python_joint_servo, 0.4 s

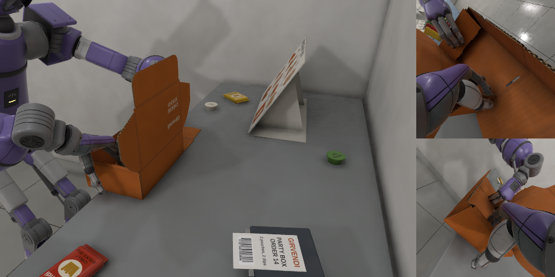R joints 80 35 -33 83 84 -77 -75, 604 -146 901, 38 10 -92, -8 99 8, 81, tips 15 -1 125, 21 94 126, 4 95 125, -12 95 122. L joints 91 27 -52 81 68 -80 -47, 603 93 866, 21 24 -95, -13 97 21, 0, tips 17 -37 126, 25 -49 120, 2 -44 82, -23 -114 120. Torso joints 375. Base. Camera 1082 -598 1336, -39 79 -47, 90 44 0
right.servo_j([1.404, 0.614, -0.579, 1.454, 1.462, -1.352, -1.303])
right.gripper.move(0.081)
right.move_thumb(0.015, -0.001, 0.125)
right.move_index(0.021, 0.094, 0.126)
right.move_middle(0.004, 0.095, 0.125)
right.move_ring(-0.012, 0.095, 0.122)
left.servo_j([1.588, 0.468, -0.916, 1.406, 1.179, -1.396, -0.822])
left.gripper.move(0.000)
left.move_thumb(0.017, -0.037, 0.126)
left.move_index(0.025, -0.049, 0.120)
left.move_middle(0.002, -0.044, 0.082)
left.move_ring(-0.023, -0.114, 0.120)
torso.move(0.375)
base.move(0.000, 0.000, 0.000)

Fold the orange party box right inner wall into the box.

right.servo_j([1.259, 0.632, -0.485, 1.511, 1.507, -1.171, -1.614])
right.gripper.move(0.080)
right.move_middle(0.004, 0.094, 0.125)
right.move_ring(-0.013, 0.095, 0.122)
left.servo_j([1.579, 0.459, -0.940, 1.374, 1.160, -1.398, -0.834])
left.move_thumb(0.021, -0.051, 0.122)
left.move_index(0.020, -0.039, 0.115)
left.move_ring(-0.021, -0.111, 0.122)
